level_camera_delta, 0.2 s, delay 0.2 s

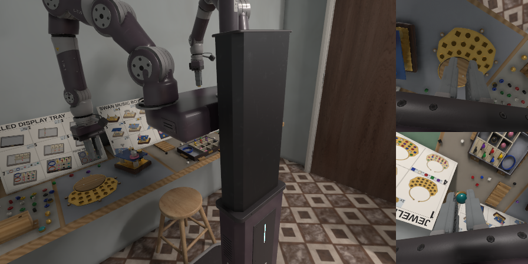R -6 156 1170, 0 100 1, -25 1 -97, 16. L -416 324 683, 1 100 0, -56 1 -83, 17. Base. Camera 497, -3 36 93, 100 7 0

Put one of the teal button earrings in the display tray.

R501500501500500500492 L501499501500500500500 B501513491
